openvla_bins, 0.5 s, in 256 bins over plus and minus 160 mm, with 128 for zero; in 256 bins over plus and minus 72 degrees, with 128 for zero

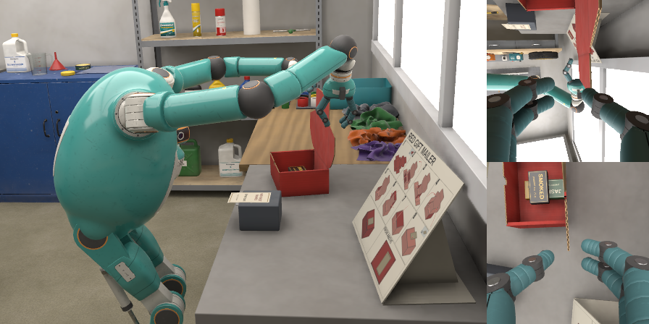R 268 -118 1702, 0 79 61, 99 -6 8, 30, tips 0 -24 145, 12 23 147, -12 23 147. L 202 -246 2011, 9 49 -87, 99 -15 2, 30, tips 0 24 146, 12 -23 146, -12 -23 146. Base. Camera 1463, -4 -95 -30

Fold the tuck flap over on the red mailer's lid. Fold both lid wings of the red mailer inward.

128 128 128 128 128 128 61 128 128 128 128 128 128 128 128 128 152 129 113 121 124 137 60 128 128 128 128 128 128 128 128 128 128 128 128
